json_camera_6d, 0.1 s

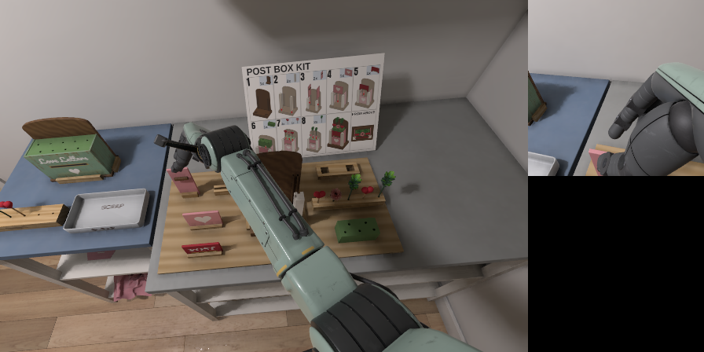R -221 -39 674, -59 49 64, -2 -80 60, 10, tips 19 35 149, 21 76 151, 8 53 89, -13 49 79. Base. Camera 1506, -5 -57 -82
{"arm": {"position": [-0.221, -0.039, 0.674], "rotation": [-0.809, -0.338, -0.482, -0.022, -0.801, 0.598], "gripper": 0.010, "thumb": [0.019, 0.035, 0.149], "index": [0.021, 0.076, 0.151], "middle": [0.008, 0.053, 0.089], "ring": [-0.013, 0.049, 0.079]}, "base": [0.000, 0.000, 0.000]}

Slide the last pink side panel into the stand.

{"arm": {"position": [-0.228, -0.037, 0.682], "rotation": [-0.785, -0.390, -0.482, 0.033, -0.802, 0.596], "gripper": 0.010, "thumb": [0.020, 0.035, 0.149], "index": [0.021, 0.076, 0.151], "middle": [0.008, 0.053, 0.089], "ring": [-0.013, 0.049, 0.079]}, "base": [0.000, 0.000, 0.000]}
